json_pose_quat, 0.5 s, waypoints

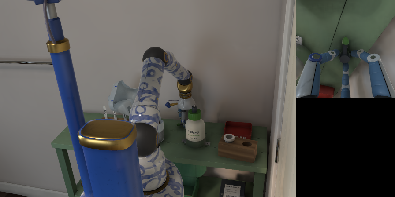R 615 -33 25, 1 0 -100, 99 -12 1, 35, tips 0 -27 147, 20 13 146, -23 13 146. Base. Camera -772 -336 900, 84 30 -45, 29 -95 -10
{"arm": {"position": [0.615, -0.033, 0.025], "rotation": [0.002, 0.748, 0.664, 0.002], "gripper": 0.035, "thumb": [0.000, -0.027, 0.147], "index": [0.020, 0.013, 0.146], "middle": [-0.023, 0.013, 0.146]}, "base": [0.000, 0.000, 0.000]}

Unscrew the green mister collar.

{"arm": {"position": [0.599, -0.040, 0.121], "rotation": [-0.001, 0.928, 0.372, 0.001], "gripper": 0.073, "thumb": [0.000, -0.045, 0.147], "index": [0.038, 0.022, 0.147], "middle": [-0.039, 0.023, 0.146]}}
